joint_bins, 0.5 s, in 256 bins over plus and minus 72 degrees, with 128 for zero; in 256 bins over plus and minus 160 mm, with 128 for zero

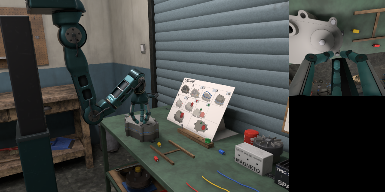R joints 4 2 128 30 -107 137, 382 22 117, -4 -7 -100, -59 -80 8, 22, tips 0 -19 152, 17 10 153, -17 10 152. Torso joints 766. Base. Camera -109 -996 520, 44 87 -24, 89 -46 -5

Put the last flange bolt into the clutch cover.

131 153 95 135 133 118 38 128 128 128 128 128 128 128 128 128 128 128 128 128
